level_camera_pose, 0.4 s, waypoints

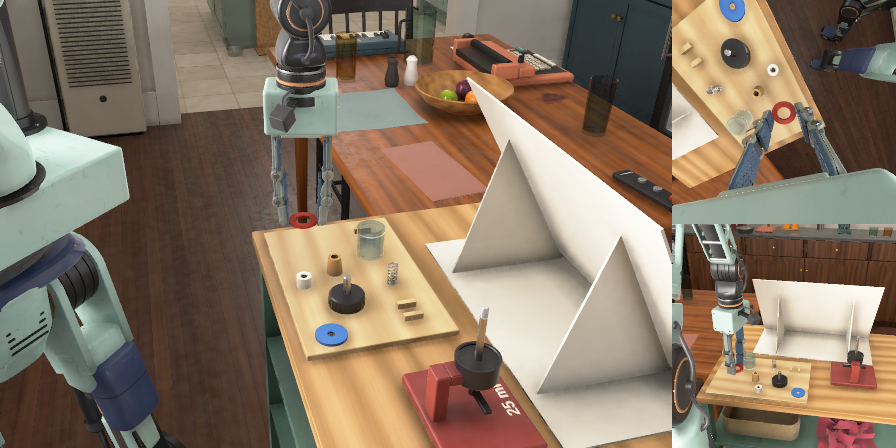R -44 474 860, 0 100 0, -100 0 -2, 40. Base. Camera 566, 0 50 86, 100 -1 0
R489618465500600500400500498040 B500500500

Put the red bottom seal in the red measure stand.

R506602438499600500412499453034
